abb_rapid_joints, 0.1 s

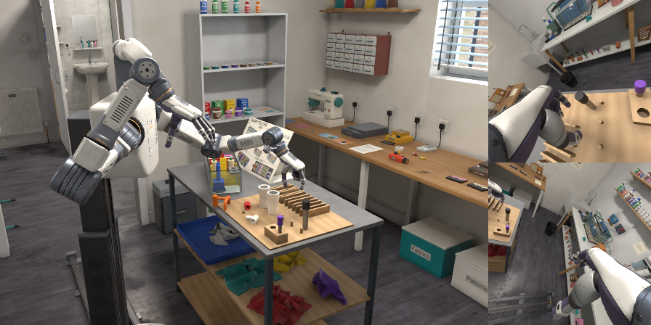R joints 133 96 -75 123 -79 108 -151, 319 -421 526, 0 0 -100, 100 0 0, 96, tips 15 -12 123, 21 106 124, 4 106 125, -13 107 122, -28 104 102. L joints 50 22 -42 81 41 -72 10, 671 112 182, 0 -1 -100, -90 44 0, 35, tips 15 -12 124, 15 -81 125, 7 -43 74, -10 -40 66, -21 -39 59. Torso joints 833. Base. Camera 468 -1582 869, 0 95 -33, 100 0 -1
T_ROB_R: MoveAbsJ [132.5,96.1,-74.9,123.2,-78.9,107.5,-151.3], vmax, fine, tool0;
T_ROB_R: g_MoveTo 96.0;
T_ROB_R: Set_thumb [15.0,-12.1,123.1];
T_ROB_R: Set_index [21.1,105.7,124.2];
T_ROB_R: Set_middle [4.0,106.3,125.3];
T_ROB_R: Set_ring [-12.5,106.7,121.6];
T_ROB_R: Set_little [-28.1,104.4,102.2];
T_ROB_L: MoveAbsJ [50.3,22.1,-42.0,80.9,41.4,-71.6,9.8], vmax, fine, tool0;
T_ROB_L: g_MoveTo 35.3;
T_ROB_L: Set_thumb [14.7,-12.1,124.1];
T_ROB_L: Set_index [14.9,-81.5,125.5];
T_ROB_L: Set_middle [6.7,-43.4,73.8];
T_ROB_L: Set_ring [-9.7,-39.9,66.0];
T_ROB_L: Set_little [-21.1,-39.3,59.4];
Set_torso [832.6];
Set_base [0.0,0.0,0.0];

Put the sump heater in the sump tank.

T_ROB_R: MoveAbsJ [132.5,96.3,-74.9,123.3,-78.9,107.4,-151.3], vmax, fine, tool0;
T_ROB_R: Set_thumb [14.9,-12.0,123.1];
T_ROB_L: MoveAbsJ [54.0,14.5,-44.5,71.6,33.4,-70.0,17.5], vmax, fine, tool0;
T_ROB_L: g_MoveTo 35.6;
T_ROB_L: Set_thumb [14.6,-12.2,124.1];
T_ROB_L: Set_index [14.8,-81.4,125.5];
T_ROB_L: Set_middle [6.7,-43.4,73.9];
T_ROB_L: Set_ring [-9.8,-39.8,66.0];
T_ROB_L: Set_little [-21.6,-39.6,59.2];
